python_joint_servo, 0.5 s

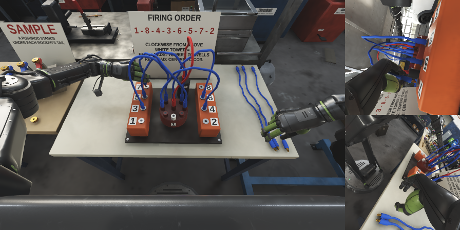R joints 42 96 -58 115 -54 65 96, 295 -354 972, 0 0 -100, -1 100 0, 40, tips 15 19 124, 24 75 126, 6 75 125, -10 40 66, -21 39 60. L joints 78 34 -107 51 7 77 24, 563 113 987, 34 -78 -53, 58 62 -53, 0, tips 12 -47 122, 24 -52 124, 6 -55 125, -10 -43 55, -22 -42 50. Torso joints 473. Base. Head 0 57. Camera 93 -1 1428, 54 0 -84, 0 -100 0
right.servo_j([0.736, 1.677, -1.008, 2.003, -0.945, 1.136, 1.678])
right.gripper.move(0.040)
right.move_thumb(0.015, 0.019, 0.124)
right.move_index(0.024, 0.075, 0.126)
right.move_middle(0.006, 0.075, 0.125)
right.move_ring(-0.010, 0.040, 0.066)
right.move_little(-0.021, 0.039, 0.060)
left.servo_j([1.357, 0.600, -1.867, 0.884, 0.119, 1.345, 0.425])
left.gripper.move(0.000)
left.move_thumb(0.012, -0.047, 0.122)
left.move_index(0.024, -0.052, 0.124)
left.move_middle(0.006, -0.055, 0.125)
left.move_ring(-0.010, -0.043, 0.055)
left.move_little(-0.022, -0.042, 0.050)
torso.move(0.473)
base.move(0.000, 0.000, 0.000)
head.move(0.000, 0.999)

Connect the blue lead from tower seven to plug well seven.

right.move_thumb(0.015, 0.018, 0.124)
right.move_middle(0.006, 0.074, 0.125)
left.servo_j([1.354, 0.587, -1.865, 0.870, 0.119, 1.345, 0.426])
left.move_thumb(0.017, -0.063, 0.115)
left.move_index(0.021, -0.043, 0.121)
left.move_middle(0.005, -0.046, 0.120)
left.move_ring(-0.010, -0.043, 0.056)
